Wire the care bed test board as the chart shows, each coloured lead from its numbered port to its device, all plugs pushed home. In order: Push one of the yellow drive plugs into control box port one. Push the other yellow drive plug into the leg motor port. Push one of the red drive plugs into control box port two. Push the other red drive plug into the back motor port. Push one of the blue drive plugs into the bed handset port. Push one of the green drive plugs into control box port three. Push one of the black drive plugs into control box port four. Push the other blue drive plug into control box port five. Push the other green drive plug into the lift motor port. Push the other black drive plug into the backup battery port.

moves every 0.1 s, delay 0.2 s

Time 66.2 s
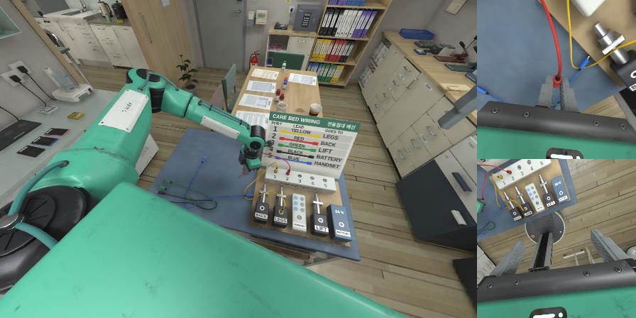C552 R595539294499600499591500459110e643499216 L510653353491600498534501406012e433558361 E524552

L515488475507503477500e473507494
L515491473507502477500
L516490472507502477500
L515491469506502477500
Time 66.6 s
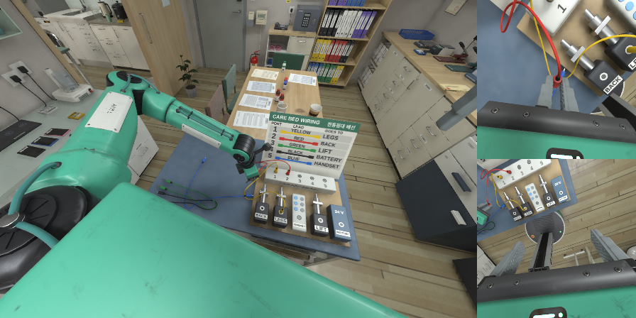C552 R595539294499600499591500459110e643499216 L517647341529595510530500405012e418560358 E524552

L514492466506501477500
L513495464507499478500
L511498463507499479500
L508507468505499482500
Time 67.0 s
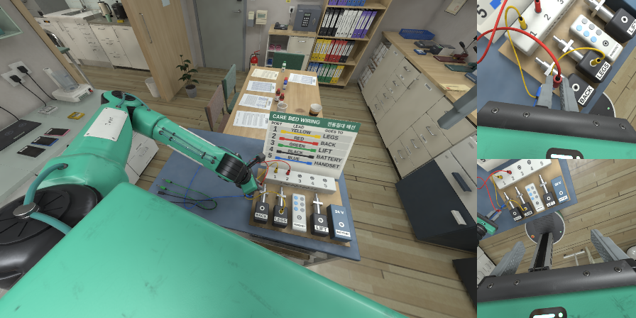C552 R595539295499600499591500459110e643499216 L523644329556581516528500404012e411570355 E524552

L505516475504498487500
L503520485502499493500e498529486
L501517494501500497500e500514493
L499510499e500505497
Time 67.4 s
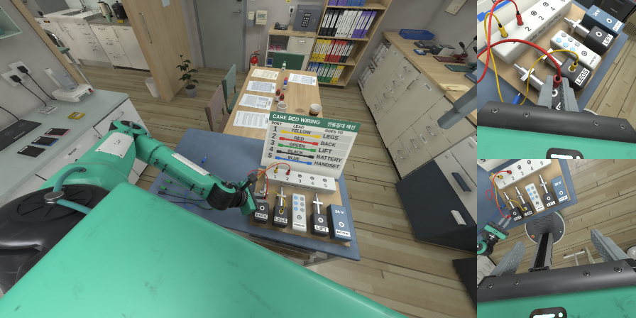C552 R596539295499600499591500459110e643499216 L526649317572566523531500405012e407591346 E524552

L499503499e500501500
Le501499501
hold
hold
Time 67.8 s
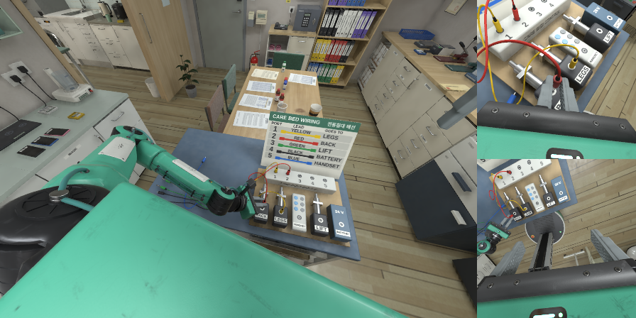C552 R596539295499600499591500459110e643499216 L526652316573564523530500405012e407595344 E524552

hold
L499506500501500499500
L498512501
L498511501
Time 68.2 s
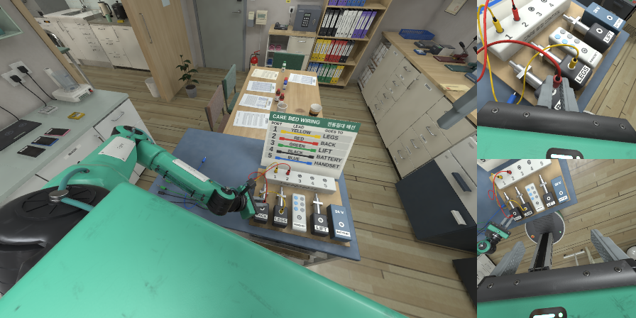C552 R595539295499600499591500459110e643499216 L526653316573564523530500405012e406595344 E524552

L499507499
L499505499
L499503499
L500502499
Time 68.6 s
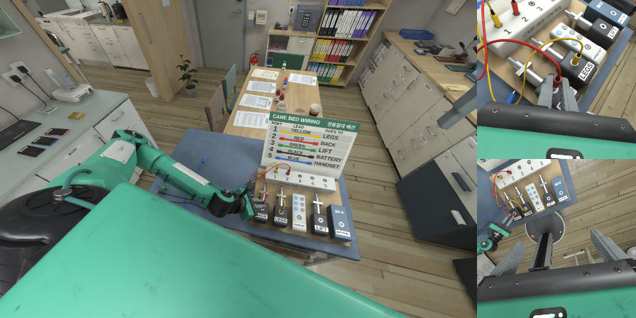C552 R596539295499600499591500459110e643499216 L526657317573564524530500405012e406597343 E524552

hold
L499499499
hold
L499500499
L499504499
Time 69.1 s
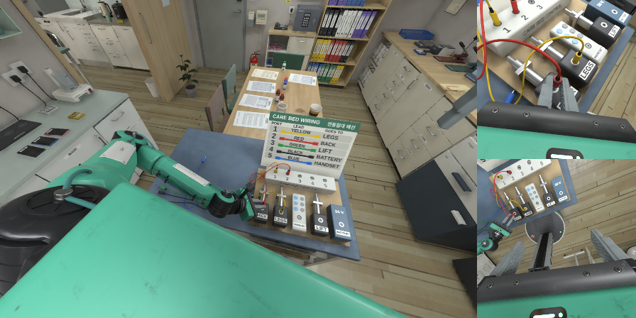C552 R596539295499600499591500459110e643499216 L526658317573564524530500405012e406598342 E524552

L499508499
L499510499e502503499
L499512499e502503499
L499512499e502505498
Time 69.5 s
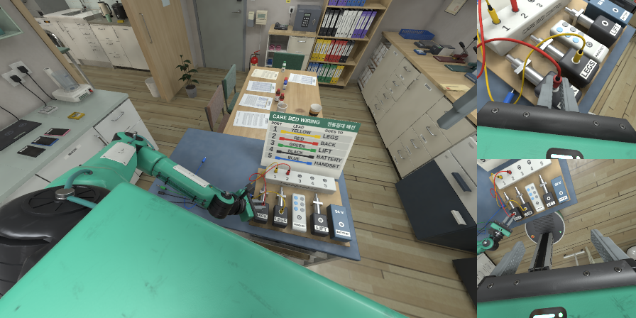C552 R596539295499600499591500459110e643499216 L526660317574563524530501405012e406599342 E524552

L498514499e501506497
L498517499e502506498
L497517499e503504499
L497512498e503503500
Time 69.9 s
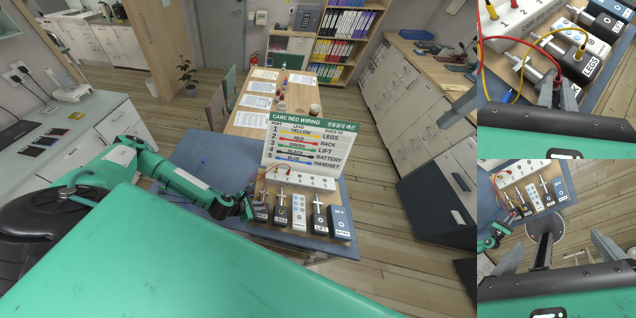C552 R596540295499600499591500459110e643499217 L526664317575562524530501405012e405601340 E524552

Le504502501
L498507499
L499503499
hold
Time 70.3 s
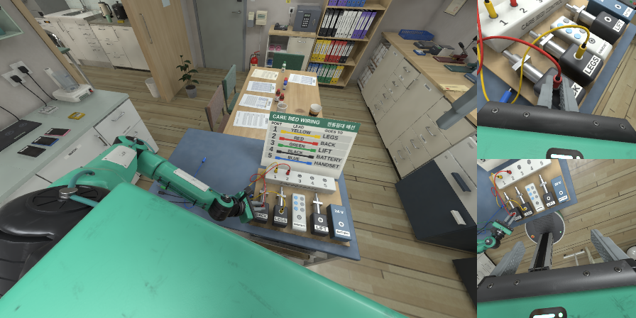C552 R596540295499600499591500459110e643499217 L526665317575561524530501405012e405602340 E524552

L499502499
hold
hold
L499502499500500501517
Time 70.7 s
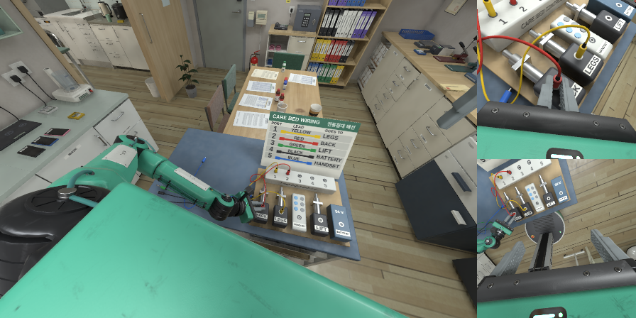C552 R596539295499600499591500459110e643499216 L526664317574563524530500405012e406601340 E524552

L499501499
hold
L500498499
hold
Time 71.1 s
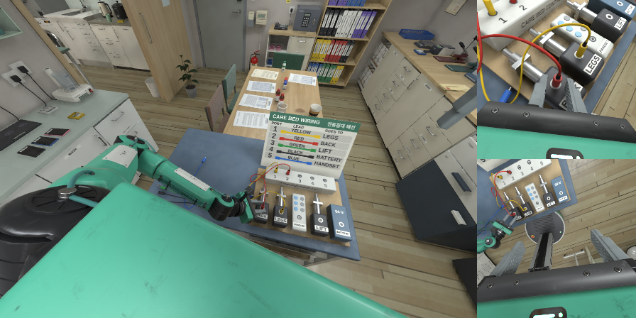C552 R596539295499600499591500459110e643499216 L526665317574563524530501405029e406601340 E524552

L499497499
L496490499
L494482500502500499500
L499470503505501498500e496486506
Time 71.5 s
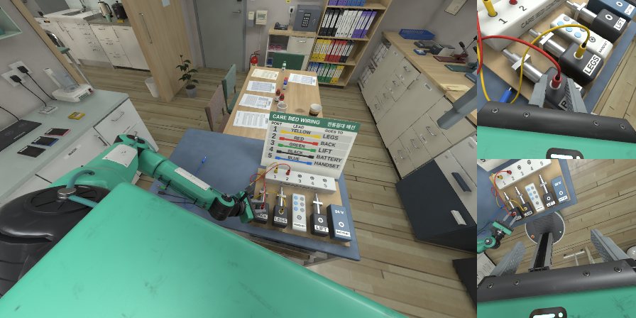C552 R596539295499600499591500459110e643499216 L526664317574563524530501405029e406601341 E524552

L507460505508503497500e504483512
L521452512513504497500e517482518
L533448519517504498500e531481523
L537449524518504499500
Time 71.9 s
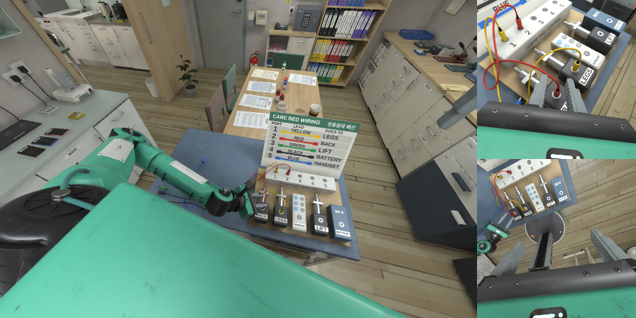C552 R596539295499600499591500459110e643499216 L530647320577557528527512404029e408594345 E524552

L536453527518503501514
L531455530517500503500e536471521
L524456534517499506500e533461520
L513459540515498511500e524451517
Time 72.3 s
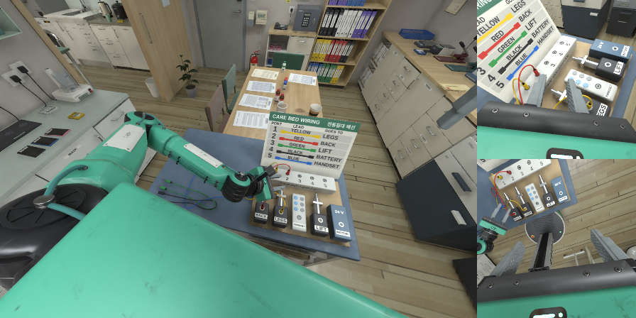C552 R595540295499600499591500459110e643499216 L543628330578550538523534409043e419586352 E524552

L500462545513498517500e513442513
L479468547511499524500e497434507
Re500500501 L460476545508500529500e483433500
L447483536504503532500
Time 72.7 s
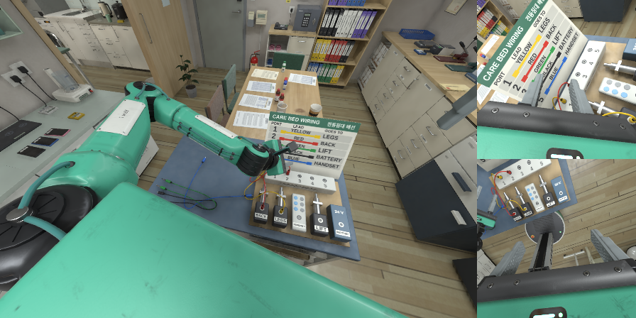C552 R595540294499600499591500459110e643499216 L547611348566555550515557419043e429566360 E524552

L441490524501507532500
L442495513499510530500
L446498506497513528500
L449502499496516526500e475477486
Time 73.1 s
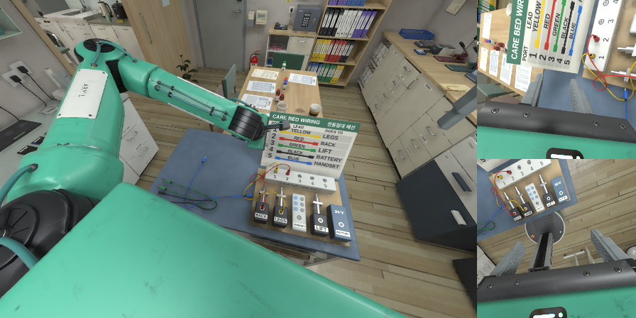C552 R595539294499600499591500459110e643499216 L525604362540577550481561423043e418540358 E524552

L452505493495520525500
L456509487494524523500
L460514483492526521500
L466521479491530517500
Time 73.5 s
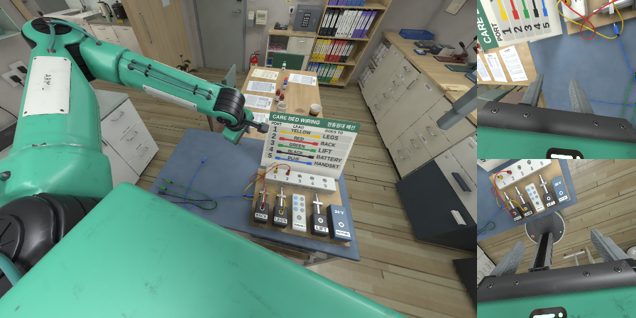C552 R595540295499600499591500459110e643499216 L504605362520590538440542431043e406529351 E524552

L473526475490533513500
L479529473490533509500e489510496
L484531472490532506500
L489534469491534502500e488526499
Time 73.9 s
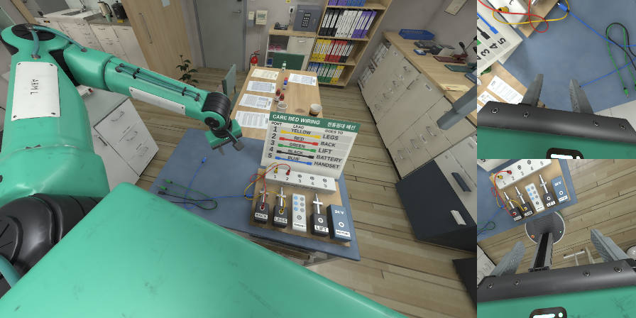C552 R596540295499600499591500459110e643499216 L491615352511598519408517464043e398531347 E524552

L491537465491535497500e486533497
L492539463492536493500e485531495
L495539463494536490500e484533494
L498538465497535486500e483535491
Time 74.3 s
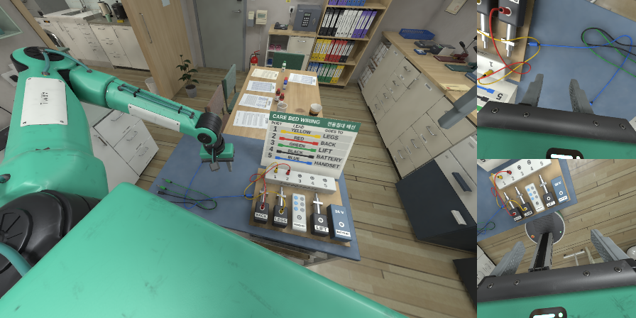C552 R595539295499600499591500459110e643499216 L485633337517599497403517519043e391544345 E524552

L501535468501534483500
L505530475507532481500e484528488
L509524484512530480500e488525489
L515517496516527480500e495518494
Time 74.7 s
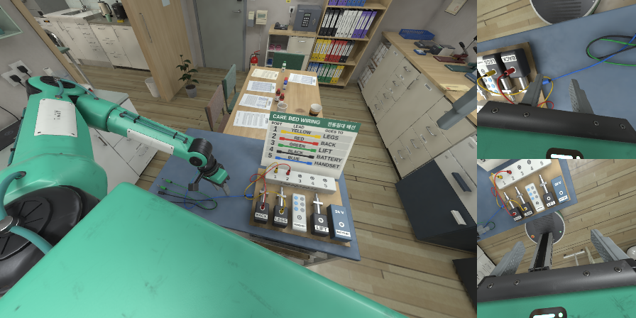C552 R596539295499600499591500459110e643499216 L486647325531594486427534559043e386554343 E524552

L522510508520525480500e503512500
L530507518524523481500e509513505
L534507523525520482500e514516508
L535514524522516485500e518523509
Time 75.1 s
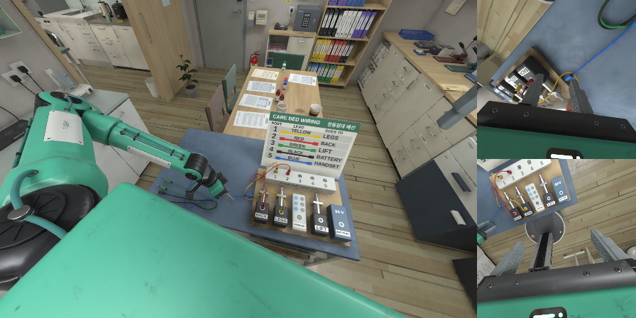C552 R596539295499600499591500459110e643499216 L493654325553584492467529590043e383563340 E524552

L533522521519513488500e519531507
L523529513513508491500
L512531505506503495500
L504524501502500498500
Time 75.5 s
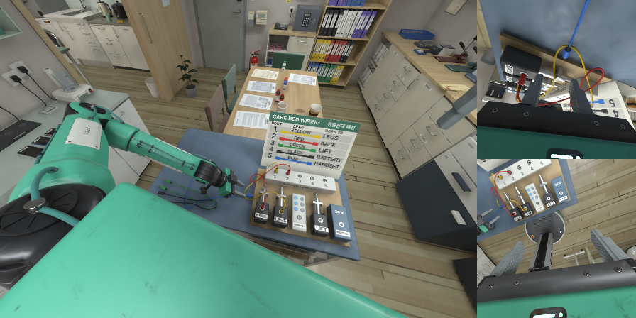C552 R595540295499600499591500459110e643499216 L508664335569572502495502600043e391576343 E524552

L500515499
L499507498
L500502499
hold
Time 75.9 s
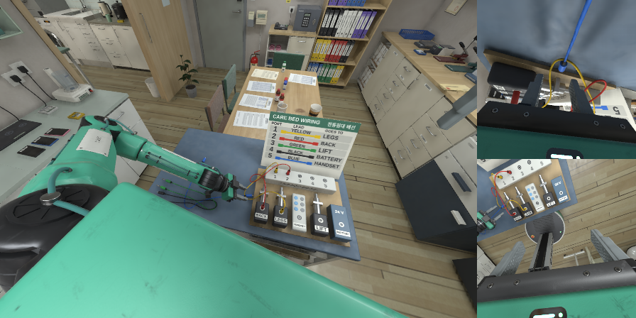C552 R595539295499600499591500459110e643499216 L509672335571571503495500600043e393583342 E524552

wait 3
L500499499
L501499499
hold
hold
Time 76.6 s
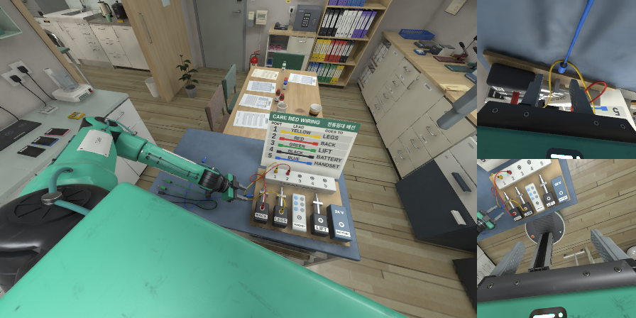C552 R596539295499600499591500459110e643499216 L509672335571571504495500600043e393583342 E524552

hold
L506502502501498500476
L512506505501496501500
L514510506500496501500
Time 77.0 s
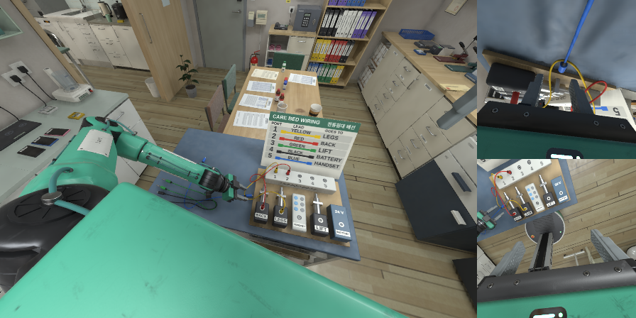C552 R596539295499600499591500459110e643499216 L510672336570571504494500600043e393583342 E524552

L514511506500496501500
L508513503
L501512500500499500500
L497509499
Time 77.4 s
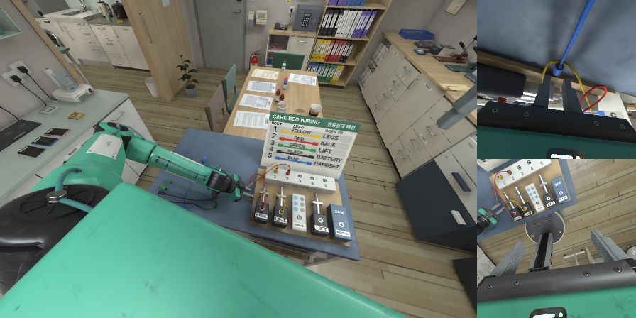C552 R596540295499600499591500459110e643499216 L516677338569572508489500599019e398589342 E524552

L496506498
L495504499
L494503499
hold
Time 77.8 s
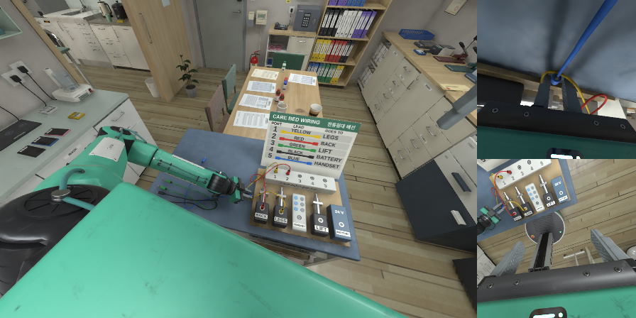C552 R595539295499600499591500459110e643499216 L515681338569572509488500599019e398593341 E524552

hold
hold
L498501499500500501490
L498501499500500501490
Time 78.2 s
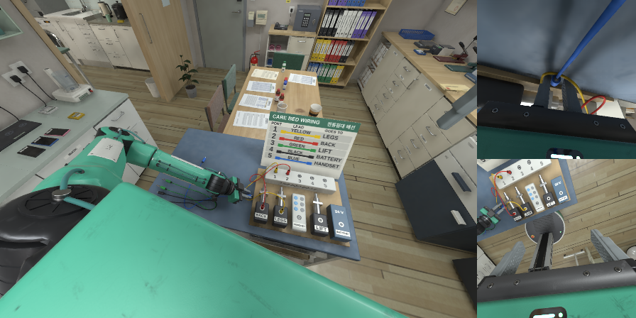C552 R596540295499600499591500459110e643499216 L514681338569571509488500599019e398593341 E524552

L498501500501500501487
hold
L498501500500500500500
hold
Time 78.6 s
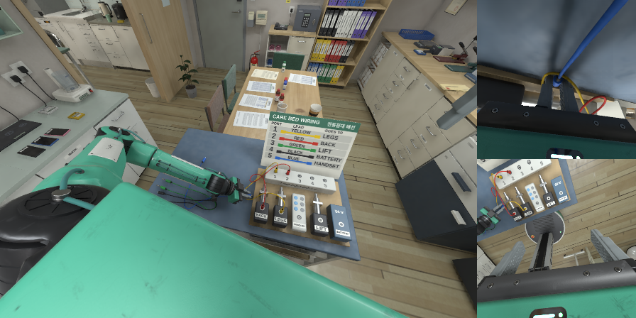C552 R596540295499600499591500459110e643499216 L514681338569572509488499599012e398592341 E524552

hold
hold
L498491500503502500500
L496481499507506500500
L492475497512513499500
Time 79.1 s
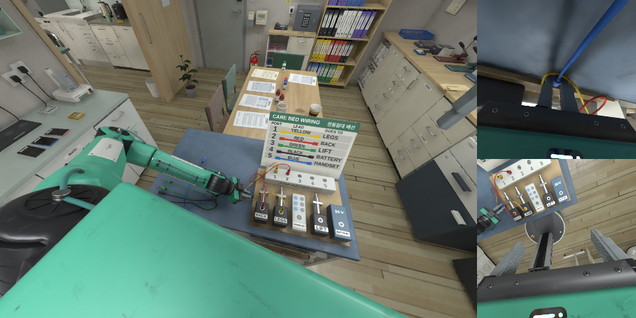C552 R596540295499600499591500459110e643499216 L514681338570571508488500599012e398592341 E524552

L487476495518519499500
L484477493522524499500
L484478491525526498500
L486480490526527496500e489476500
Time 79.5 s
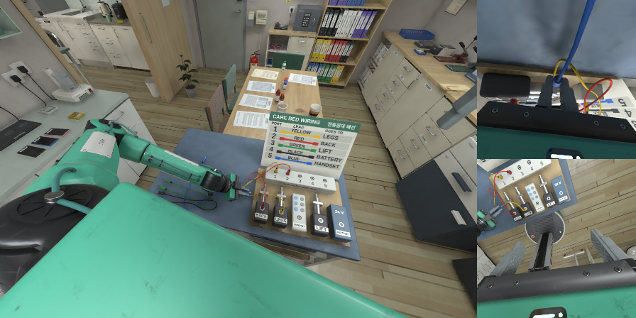C552 R595539295499600499591500459110e643499216 L510672337571569508506482598012e393584341 E524552

L488481489525527496500e492477501
L490481489525528495500e491478500
L492480489525528494500e492482498
L495480489524528493500e489489494
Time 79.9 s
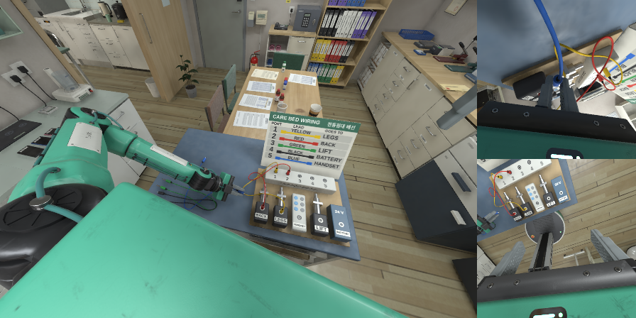C552 R596539295499600499591500459110e643499216 L504662333578563503544442569012e387572341 E524552

L498479489523527492500
L503478492522527492500
L505477495520527491500
L508476497517526491500e487524481
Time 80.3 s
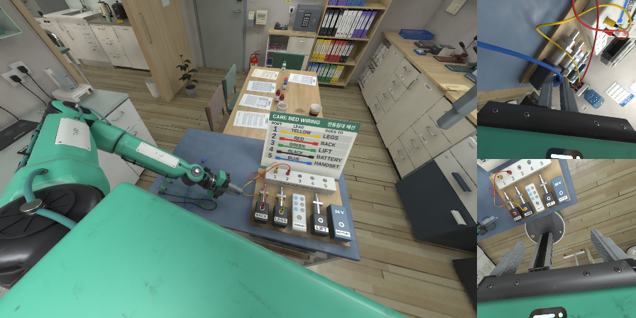C552 R596539295499600499591500459110e643499216 L502655329583556492555422528012e382569338 E524552

L510475498515525492500e495523488
L515472498513526494500e507520500
L521467496511529495500e519519511
L527463489509532502500e537511528
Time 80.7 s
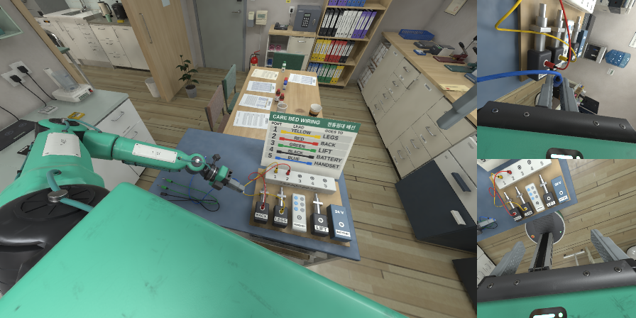C552 R596539295499600499591500459110e643499216 L505645328582550474548413484012e377578331 E524552

L531462480509533511500
L531469472511526518500
L526480466513516522500
L522490466516507522500
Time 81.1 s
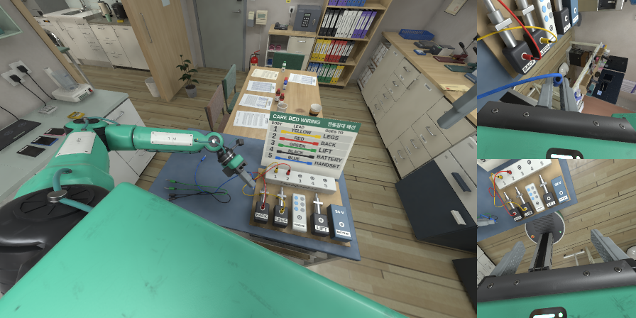C552 R596539295500600499591500459110e643499216 L516629323562558447535419452012e392581341 E524552

L520496470518500519500
L520501475519494514500
L521504479519490510500
L524506484519487506500
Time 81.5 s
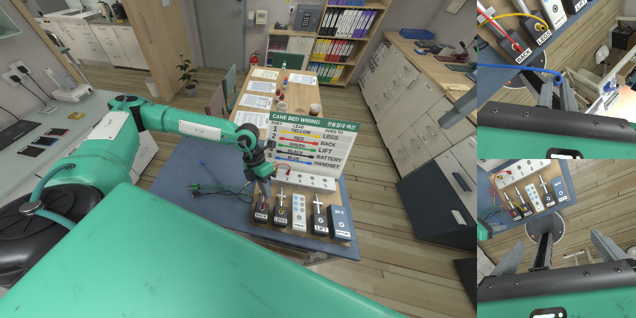C552 R595539294499600499591500459110e643498216 L527624309530587460551450430012e426570359 E524552

L527508488519485502500
L533515492521481500500
L540522498523477498500
L544529505525474496500
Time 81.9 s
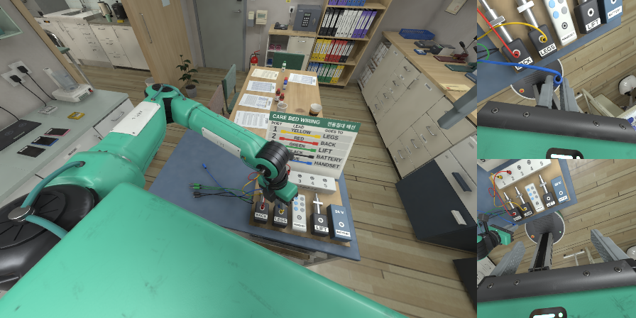C552 R595539295499600499591500459110e643499216 L539628303528596493569475432012e454568360 E524552

L544535510527473496500
L537538510527475496500e573521466
L528538508525478497500e566513463
L518536506521484497500e554505466
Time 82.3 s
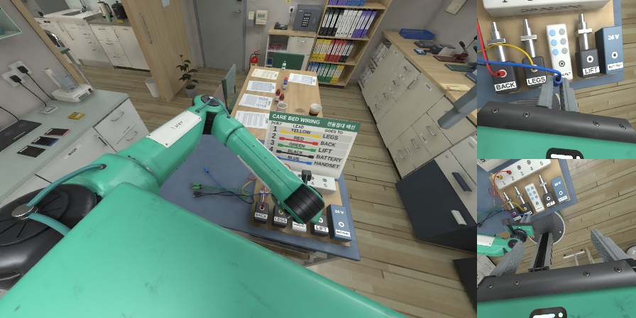C552 R595539295499600499591500459110e642498216 L558642305525588540590494457012e487577349 E524552

L509534504516489498500e538509471
L503528502509493499500e519516480
L499519501503497500500
L497511500
